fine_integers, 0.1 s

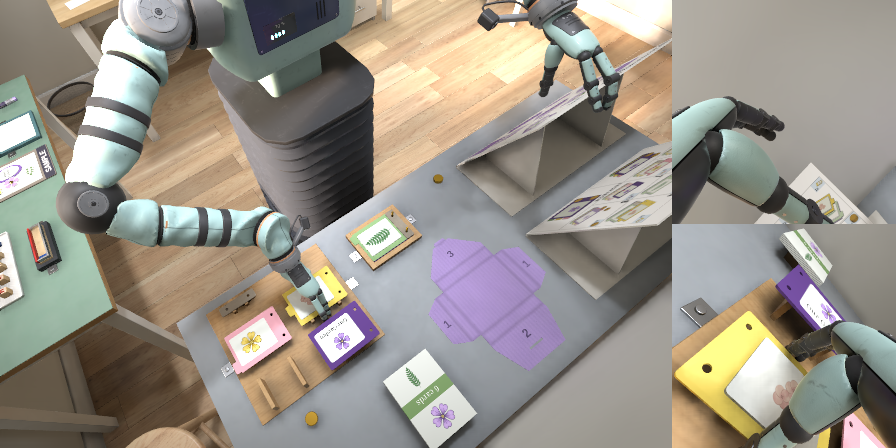R 415 -242 17, 4 0 -100, 100 0 4, 81, tips 12 -14 102, 17 90 104, 3 94 103. L 525 209 390, 43 -6 -90, -89 14 -43, 81, tips 13 10 103, 18 -89 104, 3 -89 105. Base. Camera 714 -304 819, -45 22 -86, 57 82 -9
41525,-24242,1682,21972,22073,455,8060,1239,-1375,10156,1745,8962,10395,321,9350,10302,52469,20927,39047,-18305,21297,-4826,8060,1270,1027,10333,1784,-8898,10428,341,-8947,10526,0,0,0

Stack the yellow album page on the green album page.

41597,-24154,1586,21978,21985,468,8060,1236,-1414,10131,1761,9318,10185,329,9322,10357,52458,20912,39054,-18315,21291,-4827,8060,1268,1025,10334,1784,-8896,10429,341,-8945,10527,16,21,2
